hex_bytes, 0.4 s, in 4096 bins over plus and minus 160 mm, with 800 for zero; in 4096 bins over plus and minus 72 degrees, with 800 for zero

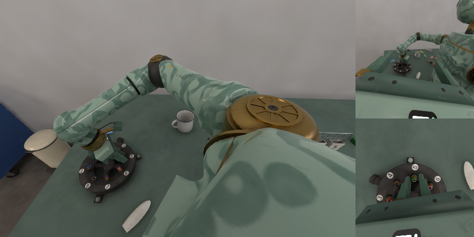R -212 469 274, 34 93 12, 59 -12 -80, 22. L -334 121 -172, 39 7 92, 91 12 -40, 110. Base. Head -61 44. Camera 529, 0 69 72, 100 0 0

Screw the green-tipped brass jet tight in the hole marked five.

8027F68037FC8042D7CCA800800800800800800000800800800800800
